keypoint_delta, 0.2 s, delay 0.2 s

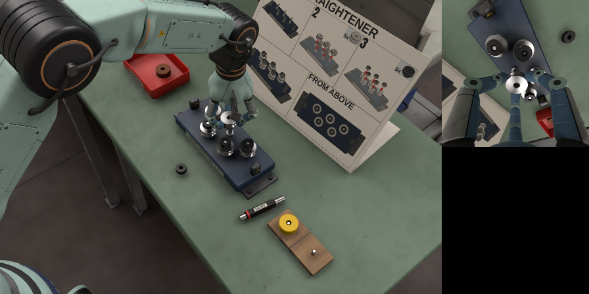R 17 783 621, 0 100 0, -91 0 42, 34, tips 0 -23 146, 23 13 146, -22 12 146. Base. Camera 876, 0 82 57, 100 1 0

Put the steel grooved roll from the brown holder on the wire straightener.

R502502499485500507512500494t500517492i478487488m521489489 B500500500
